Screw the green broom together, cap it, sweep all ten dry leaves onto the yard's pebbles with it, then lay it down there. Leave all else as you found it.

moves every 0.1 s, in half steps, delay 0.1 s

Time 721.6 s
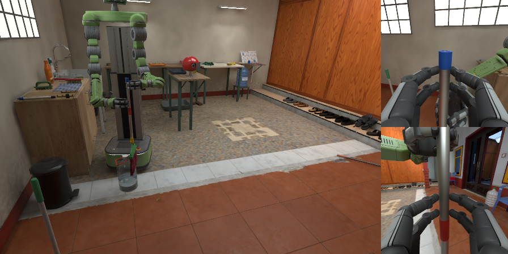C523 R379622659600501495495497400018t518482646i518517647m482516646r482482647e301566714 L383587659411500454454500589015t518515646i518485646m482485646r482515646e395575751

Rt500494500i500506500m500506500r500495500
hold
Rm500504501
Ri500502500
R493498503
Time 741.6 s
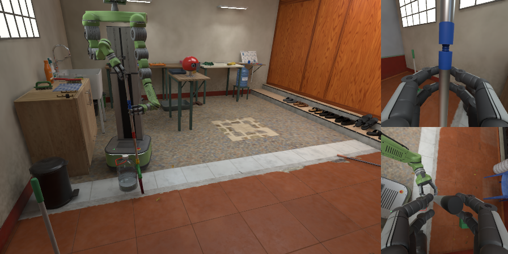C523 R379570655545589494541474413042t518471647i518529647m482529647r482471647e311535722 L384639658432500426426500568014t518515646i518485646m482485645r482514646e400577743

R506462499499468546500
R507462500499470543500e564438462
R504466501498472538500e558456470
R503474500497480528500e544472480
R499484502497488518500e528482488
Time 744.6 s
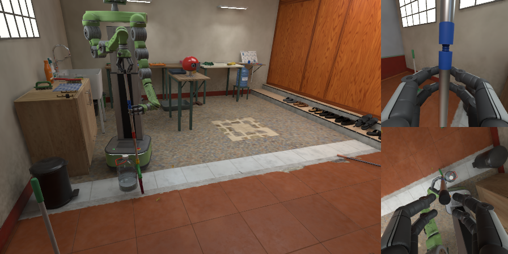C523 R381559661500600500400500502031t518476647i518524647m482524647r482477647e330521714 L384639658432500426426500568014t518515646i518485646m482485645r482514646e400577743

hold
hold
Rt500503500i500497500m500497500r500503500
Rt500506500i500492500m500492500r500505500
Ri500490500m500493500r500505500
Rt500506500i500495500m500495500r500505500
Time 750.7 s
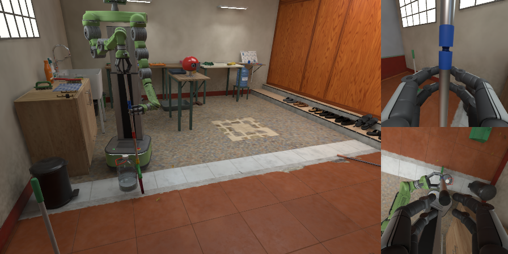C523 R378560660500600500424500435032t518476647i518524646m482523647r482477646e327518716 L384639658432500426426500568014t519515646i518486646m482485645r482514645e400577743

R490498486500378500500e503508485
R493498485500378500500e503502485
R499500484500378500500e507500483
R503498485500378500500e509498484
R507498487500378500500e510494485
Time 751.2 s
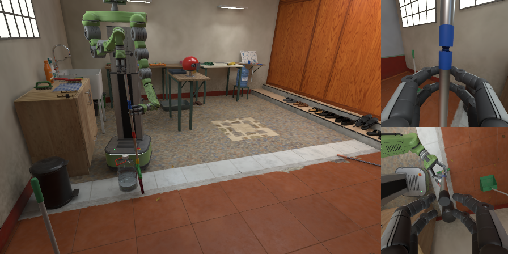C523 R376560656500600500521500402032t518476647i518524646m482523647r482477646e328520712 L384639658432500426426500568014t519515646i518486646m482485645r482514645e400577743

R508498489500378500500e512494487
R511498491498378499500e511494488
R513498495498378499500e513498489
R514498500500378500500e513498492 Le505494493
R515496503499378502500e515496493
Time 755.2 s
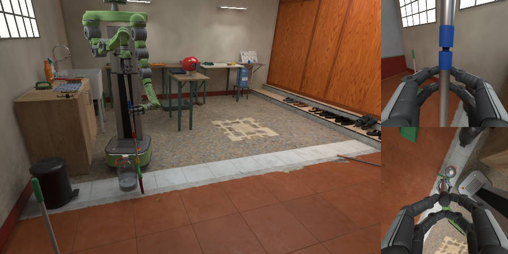C523 R384560659500600500438500579015t518485646i518516646m482506643r482495642e332517713 L384639658432500426426500568014t518515646i518486646m482485645r482514645e401577742

R503498485498620499500t501514494m500491496r500509496e508498486
R499498484498620499500i500480492e505496486
R495498487498618499500t500513495i500481492m500492496r500508496e502500487
R490498486498618499500i500482493m500493497r500507497e499500487
R487498488498620499500e498498489
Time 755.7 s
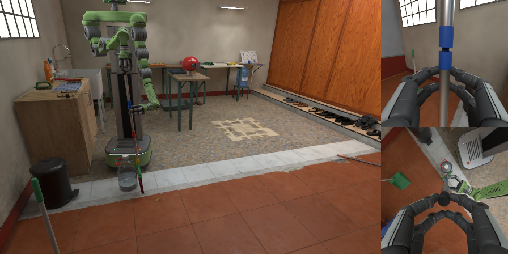C523 R385560655500600500538500592015t519484647i518515646m482507643r482495643e333516710 L384639658432500426426500568014t518515646i518486646m482485645r482514645e400577743

R483500490500620500500t500513495i500483493m500494497r500506497e494498491
R483500493500620500500t500512495i500484494e493500493
R481500496500620500500m500495497r500505497e492504497
R480498500498620499500t500511496m500495498r500505498e490504500
R478498504498620499500i500485494e488506503
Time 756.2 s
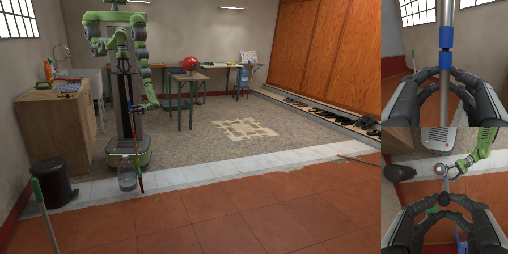C523 R381561652500600500599500511015t519484647i518515646m482507643r482495643e332516709 L384639658432500426426500568014t518515646i518486646m482485645r482514645e400577743

R480498508500620500500i500484494e489504505
R480500510500620500500e489506505
R483500513500620500500e489504509
R486500517500620500500i500485495m500495498r500504498e490504510 L499496502
R489500519500620500500e492506511
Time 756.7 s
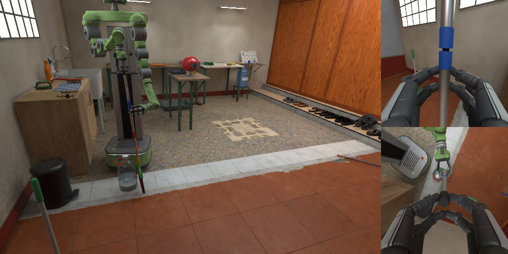C523 R377561654500600500558500419015t519484647i518516646m482507643r482495643e328517711 L384639658432500426426500568014t518515646i518486646m482485645r482514645e400577743

R493500520500620500500e493504513
R496500522500620500500t500510496i501486494m500497498e496502512
R501500523500620500500i501486495m500497499r500503499e497502510
R503500520498618499500t500509497e501504508
R508500516498620499500i501486495e503498507
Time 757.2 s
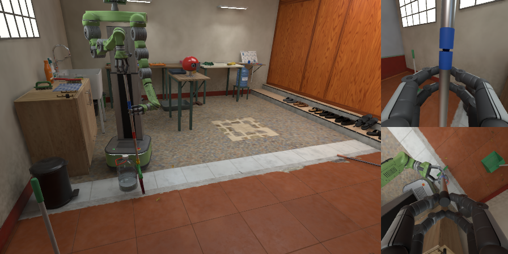C523 R376561658500600500458500409015t518485647i518516647m482508643r482495643e327518714 L384639658432500426426500568014t518515646i518486646m482485645r482514645e401577742

R510500514500612500500e505494503
R505500511500574500500e504494501
R501500506500530500500i501487495m500497499r500502499e503498500
Rt500508497i501487495m500498499
Ri501488495
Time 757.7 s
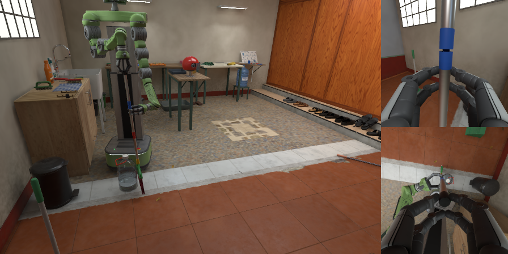C523 R378561660500600500412500453015t518484647i518516647m482508644r482494643e327517716 L384639658432500426426500568014t518515646i518486646m482485645r482514645e401576742

Ri501488495
hold
Rt500505498i501492497m500499500r500500499
Rt500502499i500497499m500499500r500501500
Rt500499500i500501500m500501500r500499500
Rt500499500i500501500m500501500r500499500
Rt500498500i500502500m500502500r500498500
Rt500498500i500502500m500503500r500497500
Rt500495500i500505500m500507501r500492501
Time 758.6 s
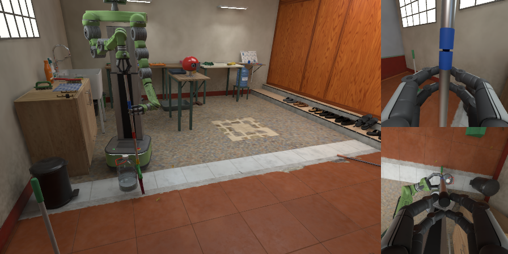C523 R378561660500600500412500452019t518482647i518518647m482509644r482493644e327517716 L384639658432500426426500568014t518515646i518486646m482485645r482514645e401577742

Rt500494500i500505500m500511502r500488502
Rt500496500m500510502r500488502
Rm500508502
R496498502500492500500r500495501
R491498499500454500500 Lt501474486m500534481
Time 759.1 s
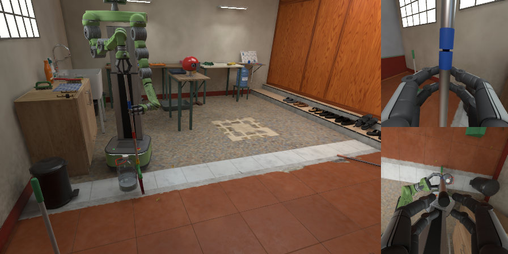C523 R378561660500600500412500452031t518476647i518523647m482521646r482480646e327517716 L384639658432500426426500568014t518515646i518486646m482485645r482514645e401577742

R486498492500410500500r500498501
R485498490500386500500m500501500e500526486
R488498486500382500500e503518485
R493498485500380500500e503506485
R496498485500380500500e505496486
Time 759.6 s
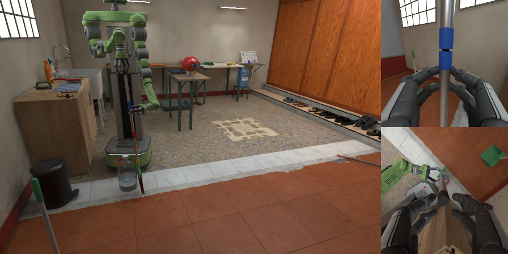C523 R376561658500600500466500406031t518476647i518523647m482523647r482477647e327521714 L384639658432500426426500568014t519515646i518486646m482485645r482514645e400577743

R500500486500380500500e506494485
R502498487500382500500e509496484
R507498487500380500500e510498485
R510498490500380500500e512498487
R512498494498380499500e514496488
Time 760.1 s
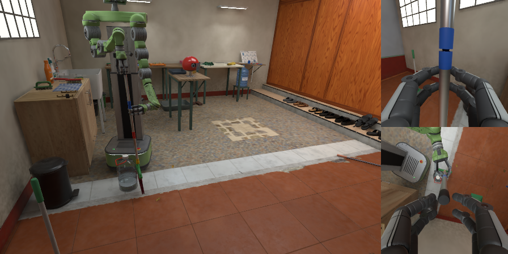C523 R377561653500600500566500425031t518476647i518523647m482523647r482477647e329520710 L384639658432500426426500568014t519515646i518486646m482485645r482514645e400577743

R514498498498380499500e513494492
R514498500500380500500e515498493
R515496503499380502500e515498493 Le503496495
R514498508500380500500e511498498
R515498510498382499500e509496501
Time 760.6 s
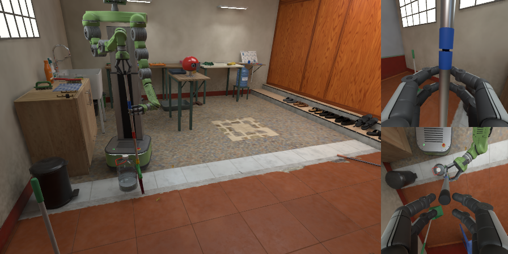C523 R381561652500600500598500521031t518476647i518523647m482523647r482477647e332519708 L384639658432500426426500568014t519515646i518486646m482485645r482514645e400578743

R511500515500382500500e508500503
R509496519500380500500e507502505
R506498519500380500500e503504507
R503498520500380500500e500502510
R498498520500380500500e497500510
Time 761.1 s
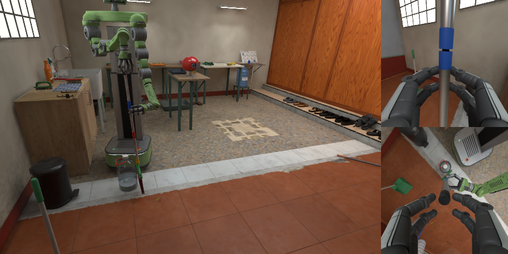C523 R385561655500600500530500595031t518476647i518523647m482523647r482477647e334519710 L384639658432500426426500568014t519515646i518486646m482485645r482514645e400577743

R493498520500380500500e495504511
R489500519500382500500e492508511
R487498518500382500500e492506511
R486498517500380500500e490504510
R482498514500380500500e490512507
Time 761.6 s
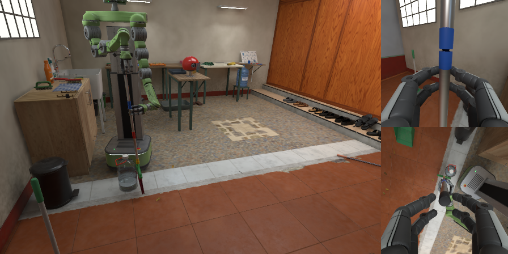C523 R384561659500600500432500573031t518476647i518523647m482523647r482477647e332521713 L384639658432500426426500568014t519515646i518486646m482485645r482514645e401577742

R480498508500380500500
R479498505500388500500
R486500502500428500500
R493498503500472500500
hold
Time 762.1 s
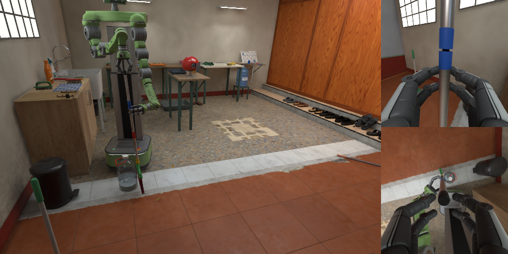C523 R380561661500600500401500488031t518476647i518523647m482523647r482477647e330525714 L384639658432500426426500568014t519515646i518486646m482485645r482514645e400577743

hold
R498498503500500500500t500504500i500497500m500497500r500503500
Rt500506500i500495500m500492500r500509500
Rt500506500i500495500m500495500r500505500
Rt500506500i500495500m500495500r500505500
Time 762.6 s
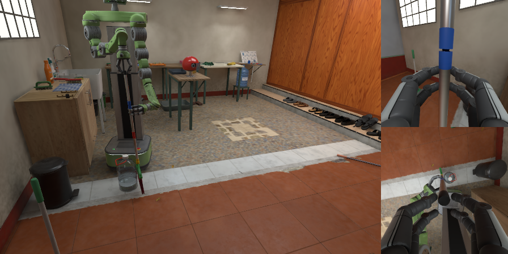C523 R380561661500600500401500486023t518481647i518520647m482519647r482481647e330525714 L384639658432500426426500568014t519515646i518486646m482485645r482514645e400577743

Rt500505500i500495500m500495500r500504500
Rt500505498i500493498m500493498r500507498
Rt500513494i500481492m500482492r500518492
Rt500520490i500472486m500476487r500525487
R498498503500508500500t500517492i500476488m500484491r500516491
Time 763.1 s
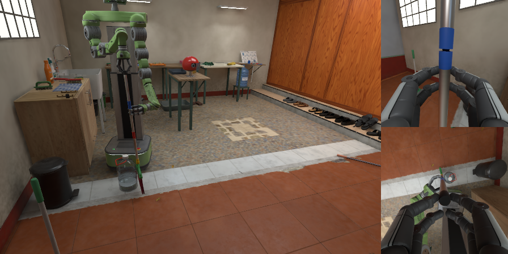C523 R380561661500600500401500486016t518484647i518516646m482506643r482494643e330525714 L384639658432500426426500568014t519515646i518486646m482485645r482514645e400577743

R503498502500548500500t500517493i500476489m500488494r500513494
R512498501498590499500t500516493i500477490m500489495r500512495
R516498499498614499500r500511495
R515498496500620500500t500515494i500478491
R511498491500620500500i500479491m500490495r500510495
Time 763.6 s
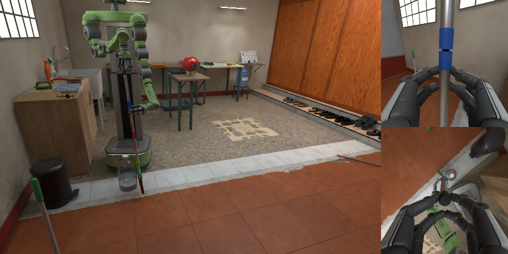C523 R383561660500600500412500547016t518485646i518516646m482506643r482495643e331521714 L384639658432500426426500568014t519515646i518486646m482485645r482514645e400577743

R508498489498618499500m500490496e510482490
R505498486498618499500t500514494i500480492m500491496r500509496e509494487
R500498486498620499500i500481492e509498484
R498498486500620500500m500492496r500508496e506496485
R496498485498620499500t501513495i500482493e503498485
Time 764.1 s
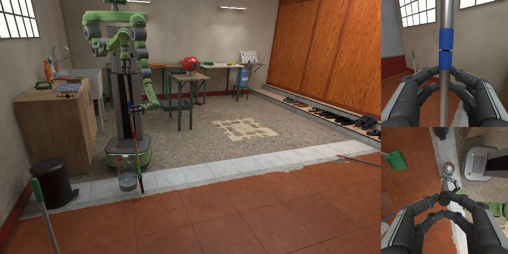C523 R385562656500600500498500600016t518484647i518516646m482506643r482495643e333517712 L384639658432500426426500568014t519515646i518486646m482485645r482514645e400577743

R490498486498620499500m500492497r500508497e501498488
R487498488498620499500e497496490
R483500490500620500500i500483494m500493497r500507497e496500492
R481498492500620500500e496504492
R481498496500620500500t500512495i500485494m500494497r500506497e492506497
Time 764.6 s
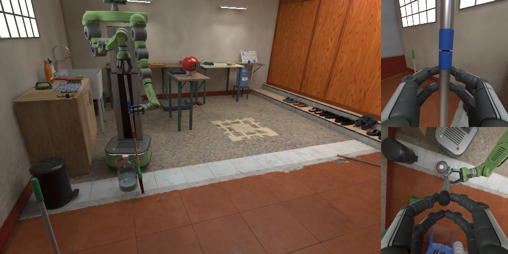C523 R383562652500600500586500551016t519484647i518516646m482506643r482494643e332516709 L384639658432500426426500568014t519515646i518486646m482485645r482514645e400577743

R480498500500620500500i500486495m500495498r500505498e490502500
R479498505500620500500t500511496e489502505
R480498508500620500500r500504498e488504506
R480500510500620500500m500496498e489502509
R482500514500620500500i500487496e490504510
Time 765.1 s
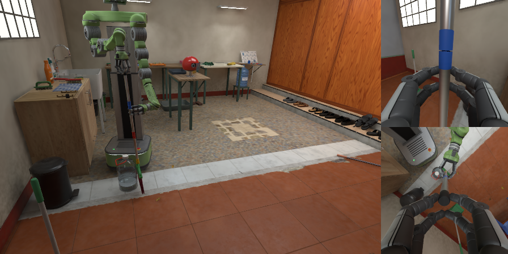C523 R378562653500600500586500449016t519484647i518516646m482506643r482494644e329517710 L384639658432500426426500568014t519515646i518486646m482485645r482514645e400577743

R486498517500620500500e492506511
R489498519500620500500e495506511
R493500520500620500500t500510496m500497498r500503498e495504511
R496500522500620500500i500487496m500497499r500503499e496500512
R502500521500620500500e500500510
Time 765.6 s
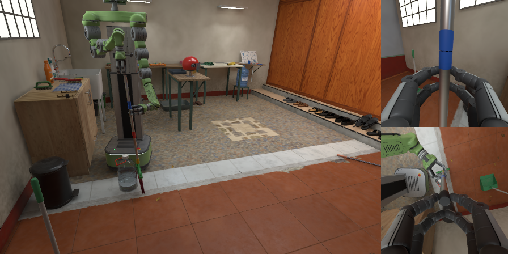C523 R376562656500600500498500400016t519484647i518517647m482507643r482494643e327519713 L384639658432500426426500568014t519515646i518486646m482485645r482514645e400577743

R505500521500620500500i500486495e503502507
R507500517500620500500e504498505
R510498514500612500500e505496503
R506498509500572500500t500509497i500487496m500497499
R501500506500530500500r500502499
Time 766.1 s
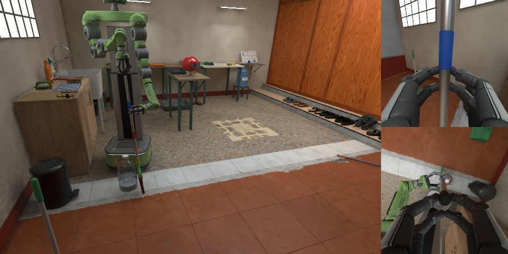C523 R378562660500600500414500448016t519484647i518517647m482507644r482494644e327518716 L384639658432500426426500568014t519515646i518486646m482485645r482514645e401577742

Ri500488496m500498499
Rt500506498i500492497m500501500r500499500
Rt500505498i500494498m500504501r500497501
Rt500504499i500496499m500502501
Rt500501500i500498500m500499500r500501500
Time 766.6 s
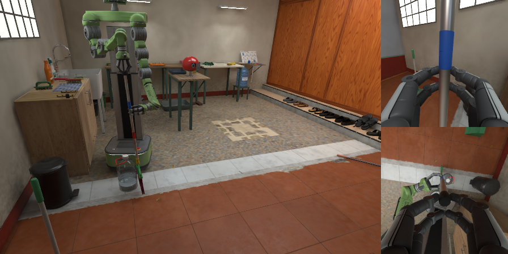C523 R378562660500600500411500453017t519484647i518517647m482509644r482492644e327518716 L384639658432500426426500568014t519515646i518486646m482485645r482514645e401577742

Rt500499500i500500499
Ri500501500m500500499r500500499
Rt500499500i500502500m500502500r500498500 Lt499474486i501538475m501533482r501468483
Rt500498500i500503500m500503500r500497500
Rt500495500i500505500m500508501r500492501
Rt500491499i500507500m500513502r500487502
Rt500494499i500505500m500512502r500487502
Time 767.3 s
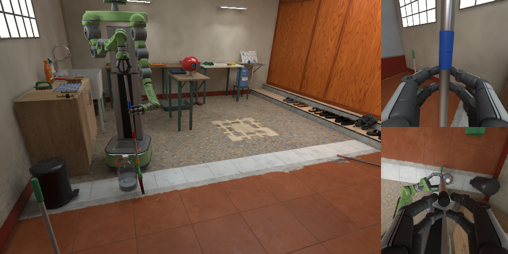C523 R378562660500600500412500453024t519480647i518520647m482511644r482489644e327518716 L384639658432500426426500568013t518515646i518486646m482485645r482514645e401577742

Rt500498499m500509501
Rt500501500m500505501r500495501
hold
R496498502498498499500
R494498501498488499500r500499500
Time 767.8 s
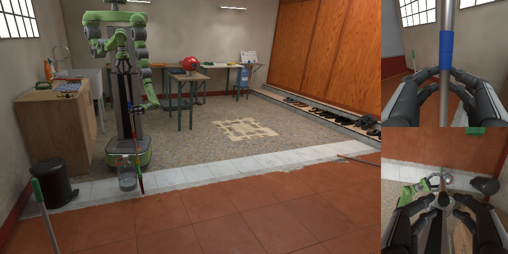C523 R378562660500600500412500453034t519475647i518525647m482524646r482476646e327518716 L384639658432500426426500568013t518515646i518486646m482485645r482514645e401577742

R493500500500474497500
R491506499497458493500
R490514500494448488500
R490530500489454475500
R489544502484464461500
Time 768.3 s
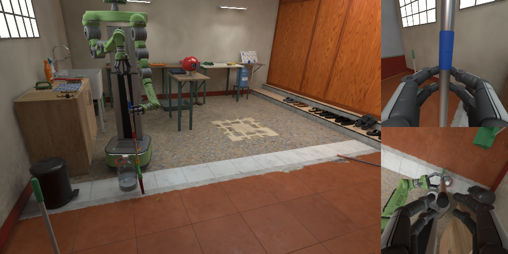C523 R377564659505600498427502432034t519475647i518525647m482525647r482475647e325523717 L384639658432500426426500568013t518515646i518486646m482485645r482514645e401577742

R489552502482474453500
R490554503482478450500
R493556500480480449500
R496558499480480449500
R496558499481480447500
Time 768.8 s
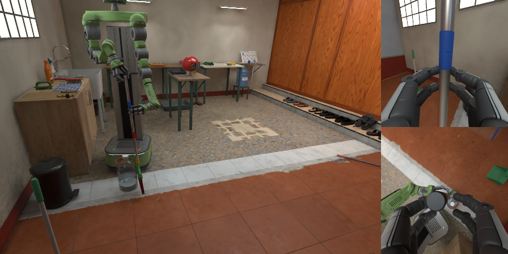C523 R377577659544589489450514415034t519475647i518525647m482525647r482475647e309547727 L384639658432500426426500568013t518515646i518486646m482485645r482514645e401577742

R498558499481480447500
R498558499481480447500
R498558499480480449500
R500558497480480449500
R502558497480480449500
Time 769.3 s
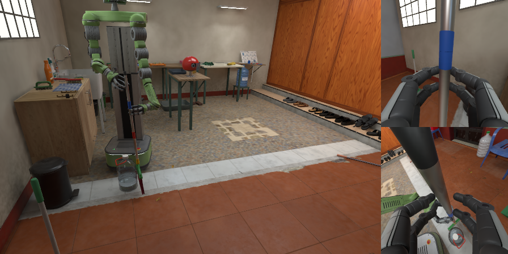C523 R378591658580558488473517405034t519475647i518525647m482525647r482475647e297563737 L384639658432500426426500568013t518515646i518486646m482485645r482514645e401577742

R504558498481480447500
R505558496481480447500
R505554496482482450500
R505548496481484454500
R504536498486488465500
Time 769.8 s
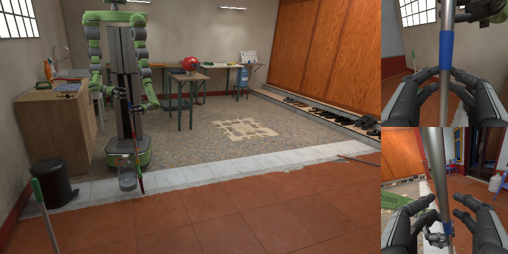C523 R379605657599516498497509400034t519475647i518525647m482525647r482475647e297569728 L384639658432500426426500568013t518515646i518486646m482485645r482514645e401577742

R503522500490492476500
R500508503494496488500
R499500504498498496500
hold
hold
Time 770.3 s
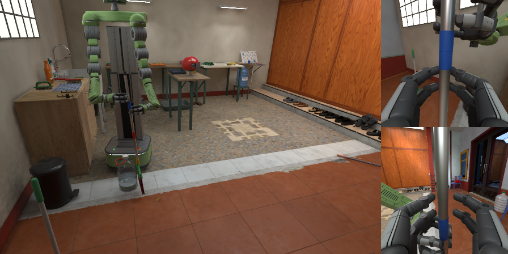C523 R380610657600496504504501400034t519475647i518525647m482525647r482475647e301565714 L384639658432500426426500568013t518515646i518486646m482485645r482514645e401577742

hold
R499496504501500498500
R498494506t500503500i500496500m500497500r500503500
R497494508500500497500t500505500i500494500m500495500r500505500
Rt500505500i500494500m500495500
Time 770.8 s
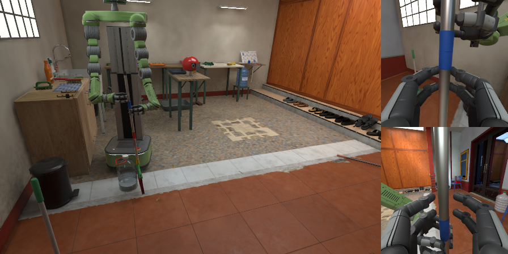C523 R380610657600496504504502400033t519476647i518525647m482524647r482476647e301566714 L384639658432500426426500568013t518515646i518486646m482485645r482514645e401577742

Rt500505500i500494500m500495500r500505500
Rt500505500i500494500m500495500r500505500
Rt500505500i500494500m500495500r500505500
Rt500501500i500499499m500495500r500505500
Rt500506498i500490496m500492497r500508497
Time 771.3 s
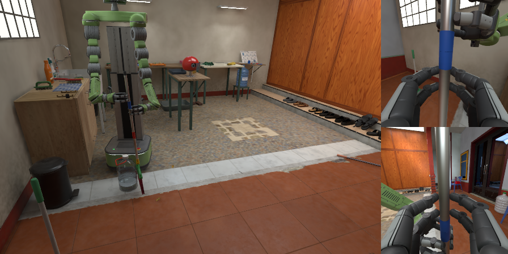C523 R380610657600495504504501400018t519483647i518517648m482517647r482483647e301566714 L384639658432500426426500568013t518515646i518486646m482485645r482514645e401577742

Rt500516493i500476489m500478490r500522490
Rt500525487i500464480m500466481r500534481
Rt500527485i500462477m500464478r500536478
R499498504502508501500t500526486i500463478m500465479
R501498506502518501500r500535479
R499498509501530498500
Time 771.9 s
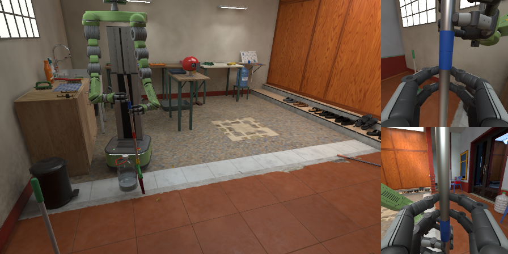C523 R380610657600495502502502400014t519485646i518515646m482515646r482485646e300567716 L384639658432500426426500568013t518515646i518486646m482485645r482514645e401577742

R499498509501538498500r500534480
R500498510503544500500
R500498510502544501500
R500498507502544501500
R501498506503544500500
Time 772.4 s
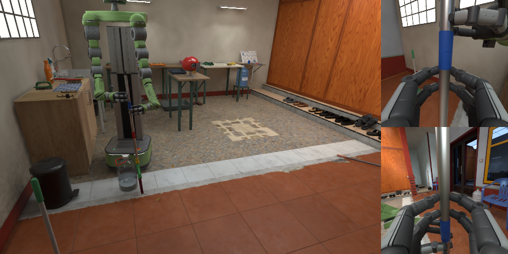C523 R381609658595496471471503404014t519486645i518515647m482515646r482486645e296574739 L384639658432500427427500568013t518515646i518486646m482485645r482514645e401577742

R501498506501546498500
R500496507500544500500t500523488i500462477m500464478r500533482
R498498506502534501500
R498498503503522500500
R497498500500506500500
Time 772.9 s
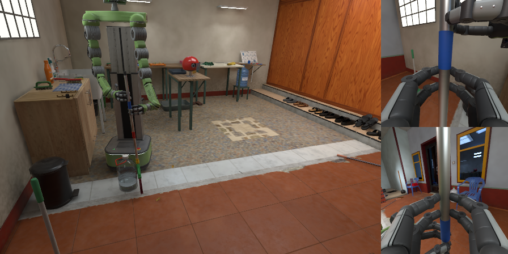C523 R381609659579497439439504421013t519487645i518516647m482516646r482486645e291577754 L384639658432500427427500568014t518514645i518485646m482485646r482514645e401577742

R497498498498492499500
R497498498498484499500
R496498499500486500500
R497498500500490500500
hold
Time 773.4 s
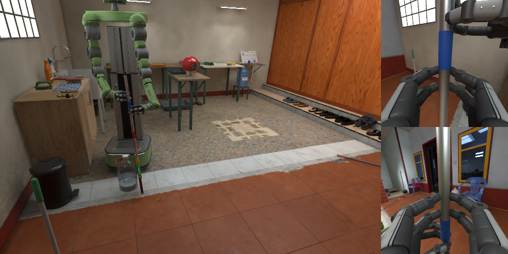C523 R381610658582497443443505418013t519486645i518516647m482515646r482486645e292577752 L384639658432500427427500568013t518514645i518485646m482485646r482514645e401577742

hold
hold
hold
Rt500523489i500461476m500463477r500532483
hold
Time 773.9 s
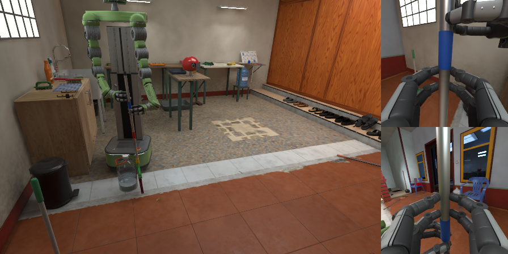C523 R381610658583497445445504417013t519486645i518516647m482515646r482486645e292577752 L384639658432500426426500568013t518514645i518485646m482485646r482514645e401577742

Lt501487494i500522490m500519492r500483493
Lt500501500i500501500m500501500r500499500
Li500499500m500499500r500501500
Lt499501500i500499500m500499500r500501500
Lt500501500i500499500m500499500r500501500
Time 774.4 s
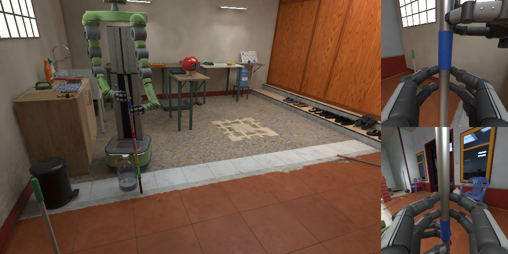C523 R381610658583497445445504417013t519486646i518515647m482515646r482486645e292577752 L384639658432500426426500568018t518517646i518483647m482483646r482516646e401577742

Lt500502500i500499500m500498500r500502500
Lt500508500i500492499m500493500r500508500
Lt500508500
Lt501505500i500494499
Li500498500
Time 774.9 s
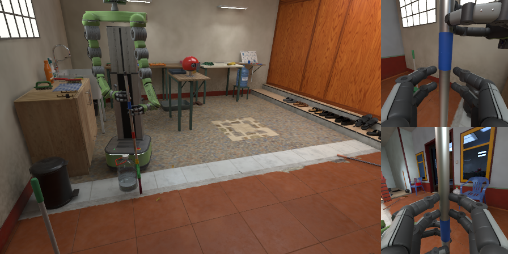C523 R381610658583497445445504417013t519485646i518515647m482515646r482485645e292577752 L384639658432500426426500568033t518525646i518476646m482476646r482523646e401577742

hold
hold
L500498503501500498500t500500501
L502498504503500495500
L502498504503500495500
L501498506502500494500
